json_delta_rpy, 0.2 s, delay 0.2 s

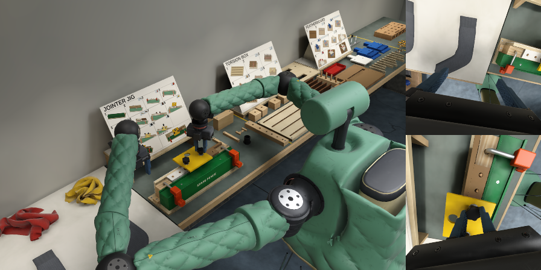R 670 50 153, 0 0 -100, -90 -44 0, 28. L 599 450 273, 0 0 -100, 0 -100 0, 110. Base. Camera -410 1044 1264, 60 -56 -58, -70 -72 -3

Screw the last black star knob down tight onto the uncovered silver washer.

{"right": {"grip": 0.38}}
